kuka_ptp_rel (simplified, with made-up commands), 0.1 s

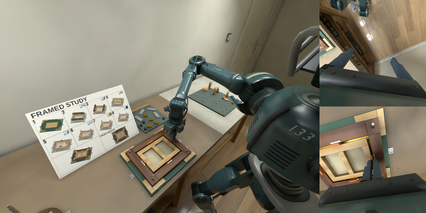R joints 99 55 -117 123 -96 72 117, 365 -220 874, 0 -1 -100, -76 -65 1, 4. L joints -20 123 29 124 119 -78 44, 349 290 1057, 0 0 -100, 0 100 0, 110. Torso joints 384. Base. Camera 482 296 1432, -6 -82 -57, -100 3 6

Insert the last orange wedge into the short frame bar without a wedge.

R: PTP_REL {A1 -0.34, A2 -0.06, A3 -0.12, A4 -0.11, A5 -0.36, A6 -0.24, A7 0.06}
R: GRIP(0.3)
